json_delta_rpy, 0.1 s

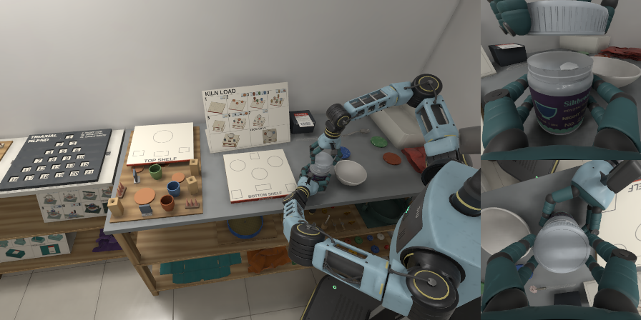R 440 -228 140, 0 0 -100, 85 52 0, 70, tips 19 -42 131, 19 44 131, -19 45 131, -19 -42 131. L 439 -222 51, -6 -99 -9, -100 6 0, 77, tips 19 45 131, 19 -47 131, -19 -47 131, -19 45 131. Base. Camera 302 613 918, 38 -58 -72, -83 -56 2

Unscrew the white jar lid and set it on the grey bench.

{"right": {"grip": 0.49}, "left": {"grip": 0.56}}
